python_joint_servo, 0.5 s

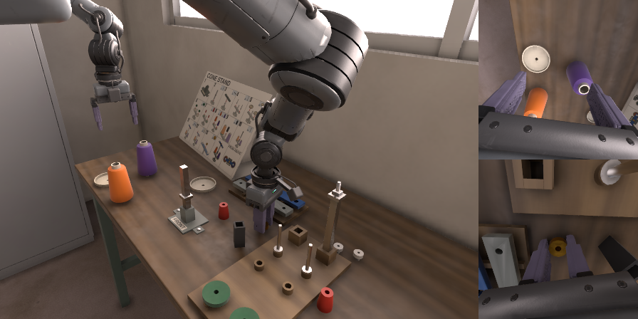R joints 54 21 -100 70 -56 -23 27, 423 -133 21, 0 0 -100, -96 -29 0, 27. L joints 73 80 -116 128 -56 -27 33, 244 360 184, 0 0 -100, 99 -13 0, 94. Torso joints 554. Base. Camera -9 -592 528, 54 70 -46, 80 -61 1
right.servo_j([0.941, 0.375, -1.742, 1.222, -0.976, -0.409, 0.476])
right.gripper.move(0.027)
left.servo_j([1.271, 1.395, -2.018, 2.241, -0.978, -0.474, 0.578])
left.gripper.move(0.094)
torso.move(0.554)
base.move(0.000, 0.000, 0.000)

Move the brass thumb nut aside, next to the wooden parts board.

right.servo_j([0.937, 0.371, -1.744, 1.213, -0.968, -0.408, 0.469])
right.gripper.move(0.037)
